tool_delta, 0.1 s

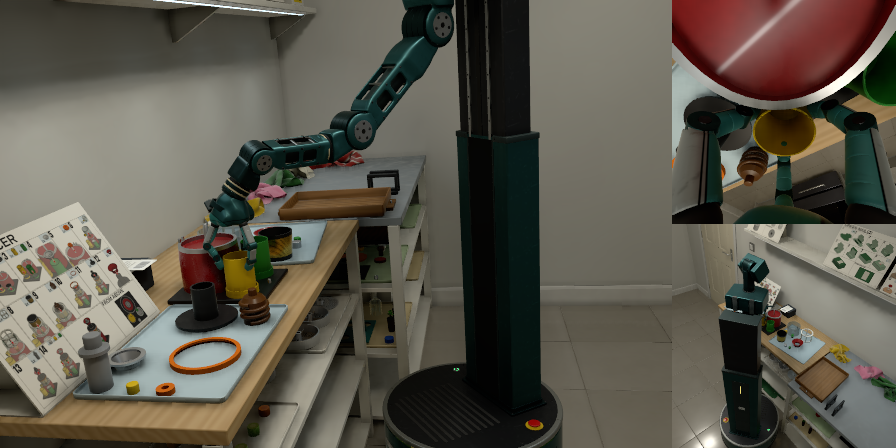R -266 451 1414, -1 100 -1, 97 1 23, 61, tips 0 -38 152, 34 20 153, -34 20 152. Base. Camera 1320, -2 26 96, 100 9 0

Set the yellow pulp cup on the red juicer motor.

R500501501500500500485t500510498i487493496m513492496 B500500500
